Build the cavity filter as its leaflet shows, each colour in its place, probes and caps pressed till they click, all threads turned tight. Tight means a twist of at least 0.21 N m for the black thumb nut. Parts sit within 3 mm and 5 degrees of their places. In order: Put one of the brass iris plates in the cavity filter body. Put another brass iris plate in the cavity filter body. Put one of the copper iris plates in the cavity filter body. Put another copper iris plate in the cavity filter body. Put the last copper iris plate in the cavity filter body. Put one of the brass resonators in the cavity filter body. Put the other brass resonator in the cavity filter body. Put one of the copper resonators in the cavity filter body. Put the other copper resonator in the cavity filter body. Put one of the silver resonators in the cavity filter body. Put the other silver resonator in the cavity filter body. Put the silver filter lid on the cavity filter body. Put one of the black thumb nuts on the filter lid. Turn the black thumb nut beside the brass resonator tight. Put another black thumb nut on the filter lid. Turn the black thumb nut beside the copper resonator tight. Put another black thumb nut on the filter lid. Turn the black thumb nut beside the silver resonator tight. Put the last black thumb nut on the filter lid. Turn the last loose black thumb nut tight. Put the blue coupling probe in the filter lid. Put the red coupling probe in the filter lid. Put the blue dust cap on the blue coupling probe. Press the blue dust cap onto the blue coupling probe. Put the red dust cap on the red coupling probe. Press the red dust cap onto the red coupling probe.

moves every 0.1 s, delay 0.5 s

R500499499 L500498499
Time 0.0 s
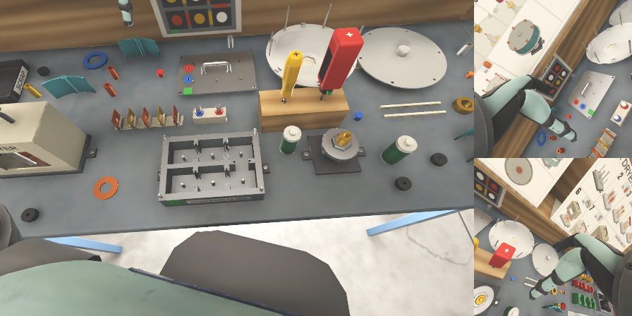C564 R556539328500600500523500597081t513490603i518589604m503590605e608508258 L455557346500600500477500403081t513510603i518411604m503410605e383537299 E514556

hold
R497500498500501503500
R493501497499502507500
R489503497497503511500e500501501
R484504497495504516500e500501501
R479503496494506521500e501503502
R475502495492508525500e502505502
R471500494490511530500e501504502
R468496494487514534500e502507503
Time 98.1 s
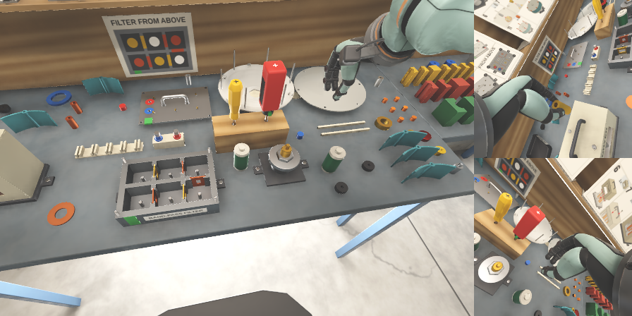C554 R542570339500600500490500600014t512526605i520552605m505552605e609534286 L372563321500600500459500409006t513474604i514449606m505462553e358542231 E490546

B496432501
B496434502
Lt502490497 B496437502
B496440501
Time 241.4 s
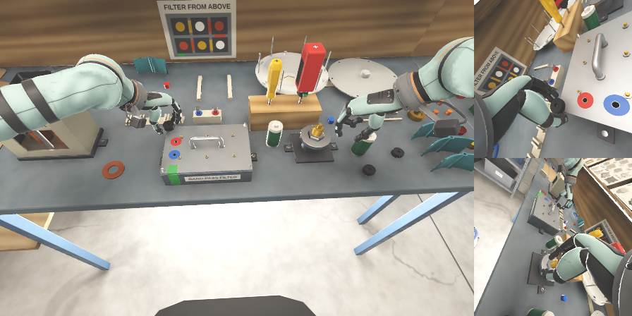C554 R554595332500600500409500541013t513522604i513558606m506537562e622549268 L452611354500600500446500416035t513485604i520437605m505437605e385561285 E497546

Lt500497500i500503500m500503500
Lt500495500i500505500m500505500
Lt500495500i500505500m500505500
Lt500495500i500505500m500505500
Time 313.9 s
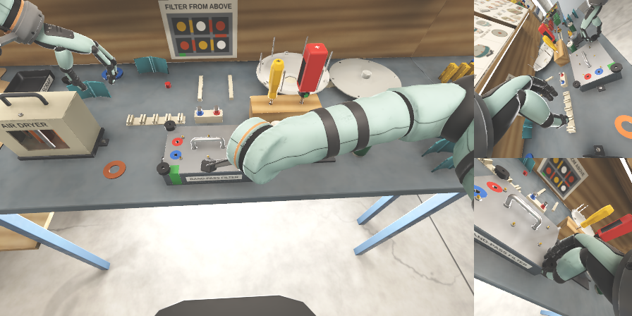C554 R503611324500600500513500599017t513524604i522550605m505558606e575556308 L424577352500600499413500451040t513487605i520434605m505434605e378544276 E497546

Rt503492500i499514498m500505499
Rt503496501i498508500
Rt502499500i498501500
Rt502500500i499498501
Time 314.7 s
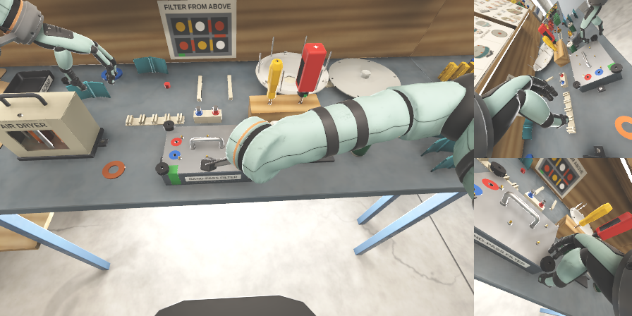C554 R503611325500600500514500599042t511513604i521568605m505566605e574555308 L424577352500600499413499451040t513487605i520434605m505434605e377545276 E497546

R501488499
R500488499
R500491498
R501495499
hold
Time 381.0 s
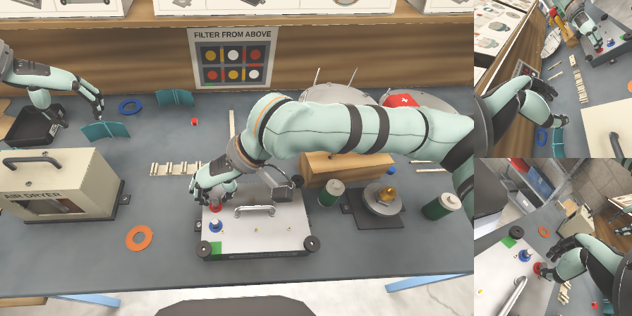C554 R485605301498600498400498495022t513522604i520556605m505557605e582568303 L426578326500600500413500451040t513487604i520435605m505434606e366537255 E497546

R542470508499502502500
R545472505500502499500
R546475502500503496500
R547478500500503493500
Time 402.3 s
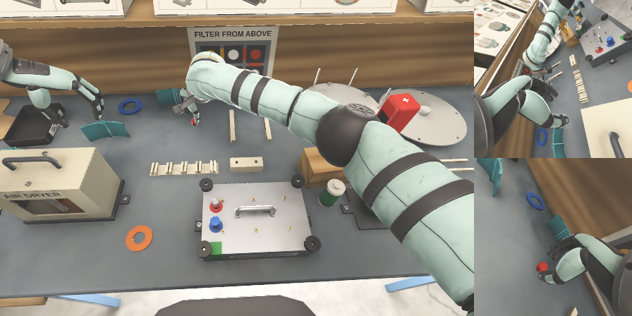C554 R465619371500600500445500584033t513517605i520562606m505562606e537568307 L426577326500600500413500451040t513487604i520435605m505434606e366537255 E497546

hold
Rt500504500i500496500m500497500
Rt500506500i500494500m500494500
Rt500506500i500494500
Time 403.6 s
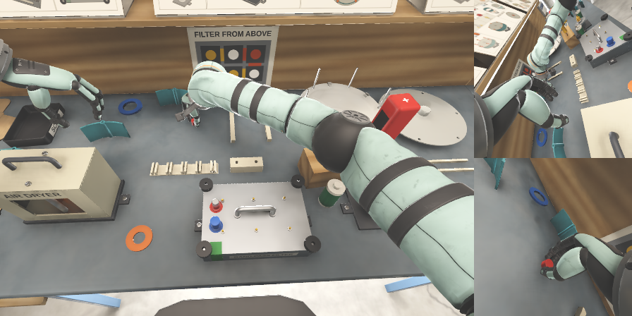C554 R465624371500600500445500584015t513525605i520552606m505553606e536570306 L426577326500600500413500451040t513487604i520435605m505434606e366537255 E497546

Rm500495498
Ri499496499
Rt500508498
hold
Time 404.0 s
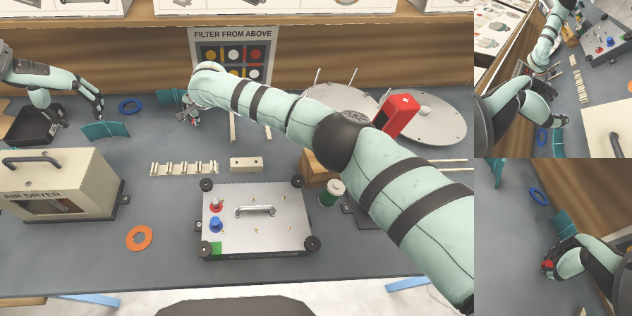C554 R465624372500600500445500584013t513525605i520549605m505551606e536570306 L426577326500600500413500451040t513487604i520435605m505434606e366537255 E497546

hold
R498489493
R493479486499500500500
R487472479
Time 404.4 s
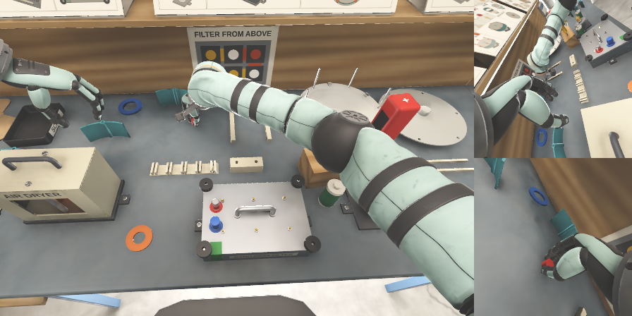C554 R465624372500600500445500584012t513526604i520550605m506552606e536570306 L426577326500600500413500451040t513487604i520435605m505434606e366537255 E497546

R483467472499499499500e498483503
R483464468498499498500t501510498m499494498e497480503
R484462467497499498500t501511497i499496499e495480502
R487461467496498498500t501512496i499495498m499493497e495479502
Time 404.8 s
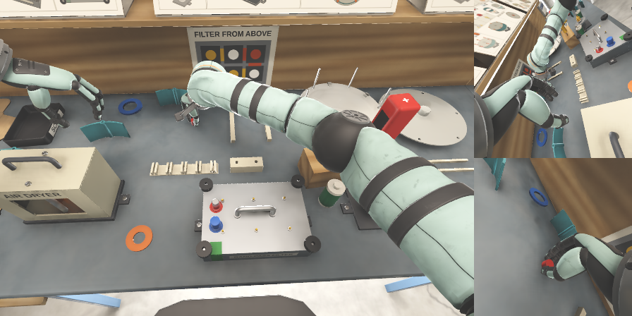C554 R464622370500600500445500584012t513526604i520549605m506552606e536570306 L426578326500600500413500451040t513487604i520435605m505434606e366537255 E497546

R491459467496498498500
R494459466496498498500t500511497
R497459465495497497500
R501459465495496496500
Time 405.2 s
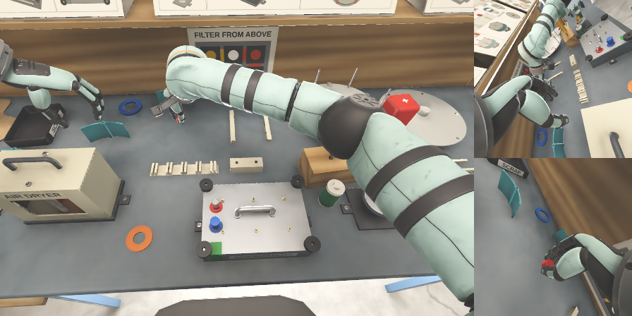C554 R457609360501600498445502583012t513526604i520549605m506552606e537563308 L426578326500600500413500451040t513487604i520435605m505434606e366537255 E497546

R504460465494496496500
R508462465493495496500
R512464464493494495500
R517468462493493494500
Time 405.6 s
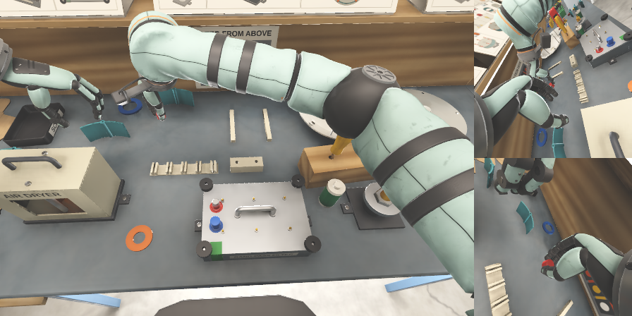C554 R452592345504600494443508582011t513527604i520549605m505551605e536553309 L426577326500600500413500451040t513487604i520435605m505434606e367537255 E497546

R522473461492491493500
R526482461492488492500
R528493461493486493500
R527507464494485494500
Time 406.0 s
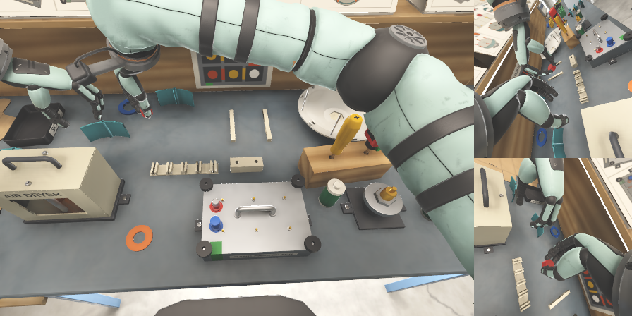C554 R454575330511598486438518577011t513526605i520549605m505551605e537541309 L426577326500600500413500451040t513487604i520435605m505434606e367537255 E497546

R525519467496484495500
R522529473498483498500e513528506
R518535479499483501500e515541507
R514536485500483504500
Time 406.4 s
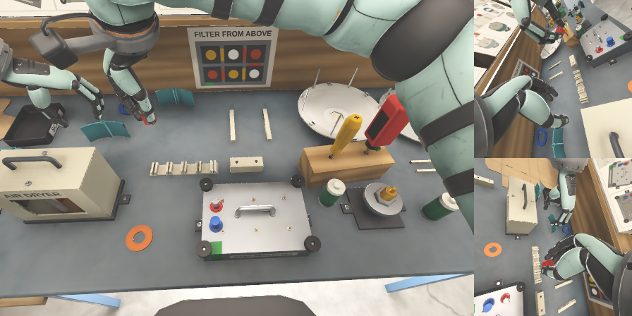C554 R463564313523595479431531565011t513526605i520549605m505551605e542531308 L426577326500600500413500451040t513487604i520435605m505434606e367537255 E497546

R512536490502484506500
R511533494502485507500
R510529498502486509500
R510526502502487511500e522554488
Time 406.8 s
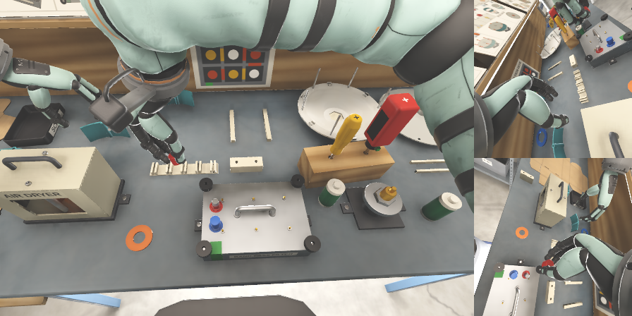C554 R474572299534592482420538545011t513526605i520549605m505551605e550536310 L426578326500600500413500451040t513487604i520435605m505434606e366537255 E497546

R510523504502487511500e523553483
R510519507501488512500e523548480
R511515508501489513500t499512496i499496499
R510512508501491511500
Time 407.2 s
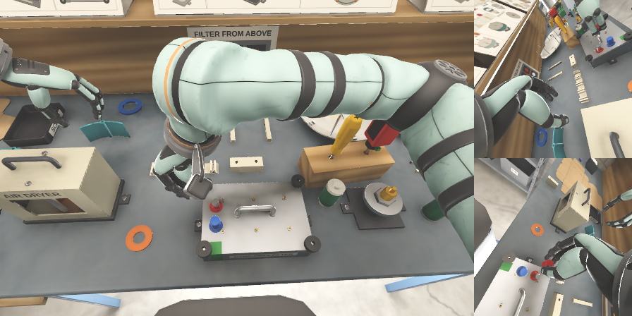C554 R479588294529595492408530524011t513526605i520549605m505551605e557556311 L426577326500600500413500451040t513487604i520435605m505434606e366537255 E497546

R508507507501494508500
R504503504501497504500
R502500501500499501500
hold
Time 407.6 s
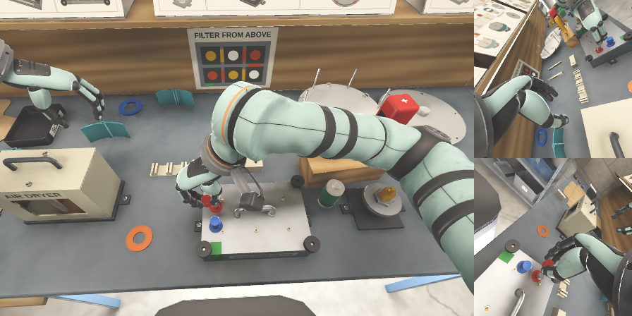C554 R482600297512599499401512506011t513526605i520549605m505551605e568579304 L426578326500600500413500451040t513487604i520435605m505434606e366538255 E497546

hold
hold
hold
hold
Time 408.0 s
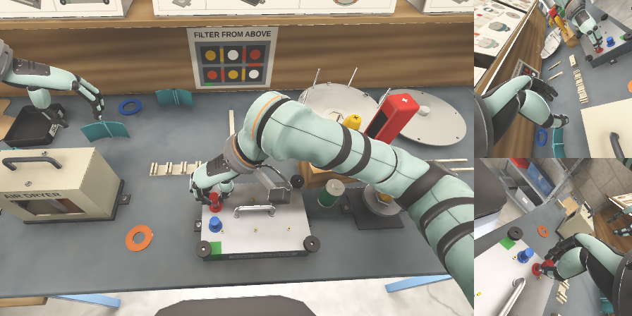C554 R485604300500600500400500496011t513527604i520549605m505552605e574589297 L426578326500600500413500451040t513487604i520435605m505434606e366537255 E497546

R501500498
R501501497500499501500
R501502497
R501502498
R501503499
R501503499
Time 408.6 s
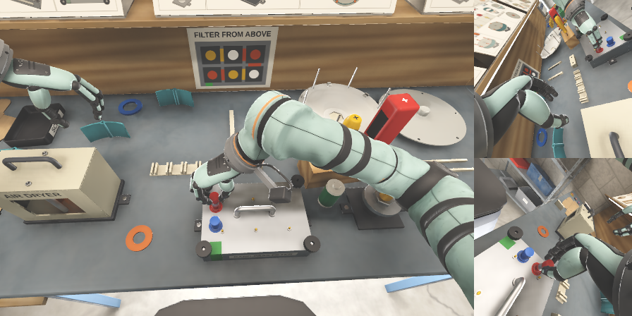C554 R485604301500600500400500496011t512527604i520549605m505552605e574589297 L426578326500600500413500451040t513487604i520435605m505434606e366537255 E497546

R501503499
R501503499
R501502499
hold
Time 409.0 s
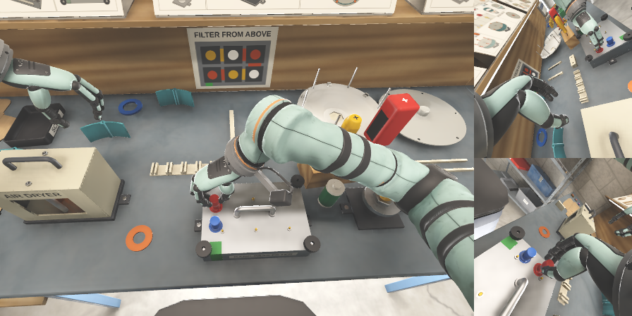C554 R485605300499600500400499495011t512527604i520549605m505552605e575591297 L426578326500600500413500451040t513487604i520435605m505434606e366537255 E497546

hold
hold
hold
hold
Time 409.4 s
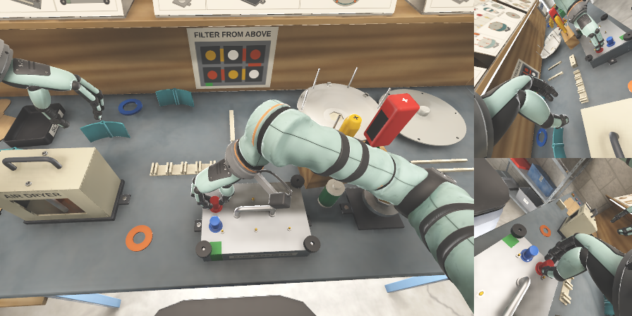C554 R485607300499600500400499495011t512527604i520549605m505552605e575592296 L426578326500600500413500451040t513487604i520435605m505434606e366537255 E497546

R500499500
hold
R501499499
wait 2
Rt500506499i500498500m500497499
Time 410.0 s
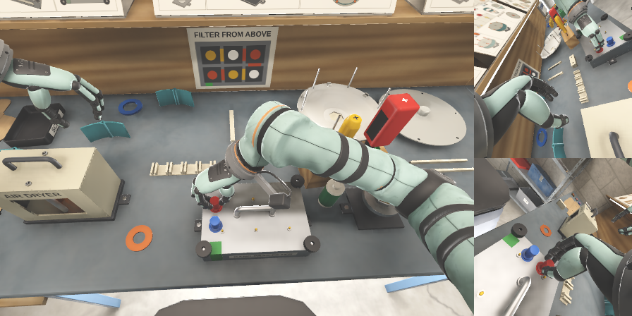C554 R485607300499600500400499495011t512527604i520549605m505552605e575592295 L426578326500600500413500451040t513487604i520435605m505434606e366537255 E497546

Rt499500500i500500501m500499500
Rt500499500i500501500m500501500
Rt500499500i500502500m500502500
Rt500498499i500503499m500503499
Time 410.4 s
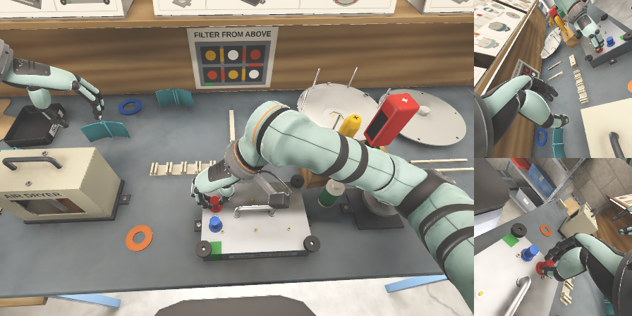C554 R485607300499600500400499495011t512527604i520549605m505551605e575592296 L426578326500600500413500451040t513487604i520435605m505434606e366537255 E497546

Rt500498500i500503500m500503500
Rt500494500i500508500m500506500
Rt501496500
hold
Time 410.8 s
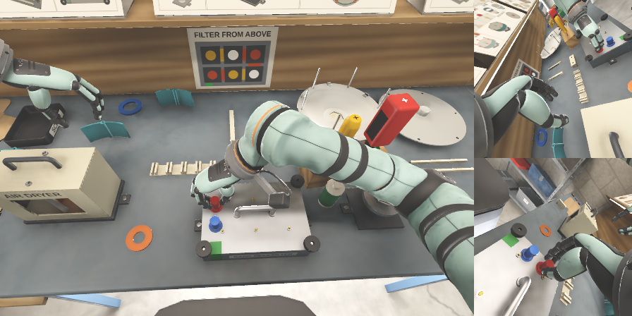C554 R485607300499600500400499495014t512525605i520550606m505553606e575592296 L426578326500600500413500451040t513487604i520435605m505434606e366538255 E497546

Rm501501500
hold
hold
R501498499
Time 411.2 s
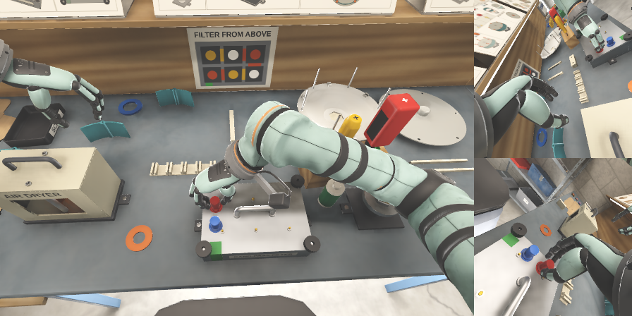C554 R485607300499600500400499495023t512521605i520555605m505557605e575592295 L426578326500600500413500451040t513487604i520435605m505434606e366537255 E497546

hold
R501494499
R501488499
R498487499500500499500
R492492500
R488497500e486501503
R488499499
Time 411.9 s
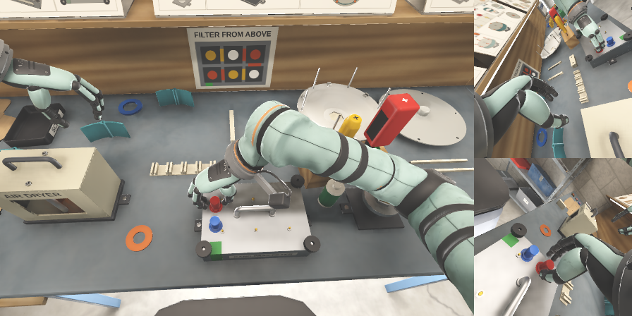C554 R485607300499600500400499495027t513520604i520559605m506559605e575592295 L426578326500600500413500451040t513487604i520435605m505434606e366537255 E497546

R492500499
R498503499
R501505499
R501505499
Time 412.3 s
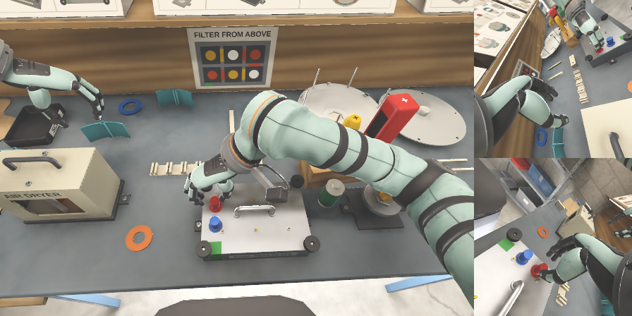C554 R483603300500600500400500495027t513520604i520559605m506559605e573588299 L426578326500600500413500451040t513487604i520435605m505434606e366537255 E497546

R501507499
R501509499
R501510500t500499501
hold
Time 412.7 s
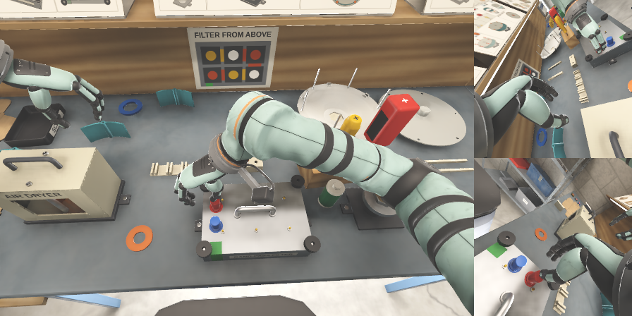C554 R479604300500600500400500495027t513520604i520559605m506559605e569590299 L426578326500600500413500451040t513487604i520435605m505434606e366538255 E497546

hold
R501500500
R501492500t500498502
R501486499
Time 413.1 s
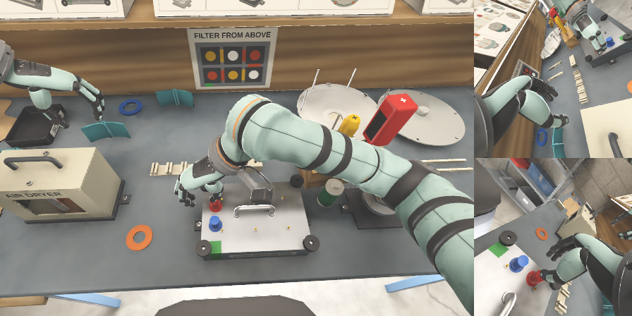C554 R479605301501600500400501495026t512520604i520559605m506559605e568590299 L426578327500600500413500451040t513487604i520435605m505434606e366538256 E497546

R501485498t500500501
R501490498t500501499
hold
hold
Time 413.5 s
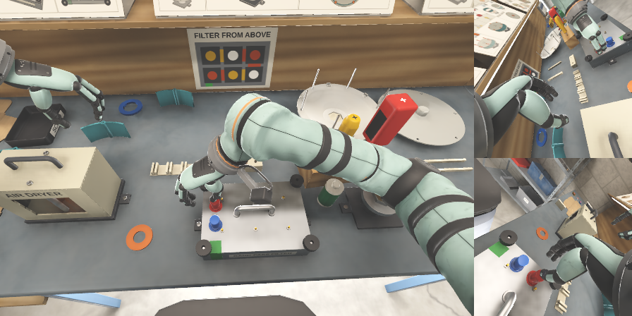C554 R479605301502600500400502495026t513520604i520559605m506559605e568589300 L426578327500600500413500451040t513487604i520435605m505434606e366538256 E497546

R501499499
R503498500
R512494502500502500500e509501498
R523489505500504501500
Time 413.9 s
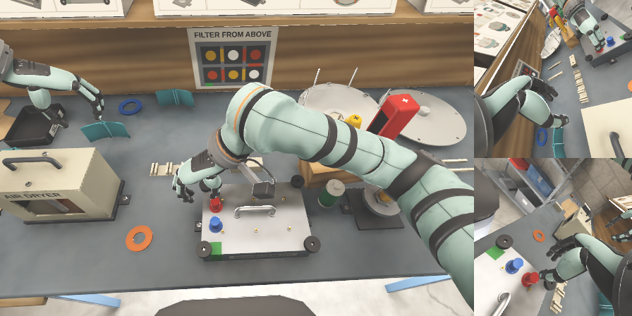C554 R479600300500600500400500495028t513519605i520559605m506559605e569586301 L426578326500600500413500451040t513487604i520435605m505434606e366537255 E497546

R534484508500505501500
R541481511501507500500
R544481512500508499500e538485490
R545482512500508499500
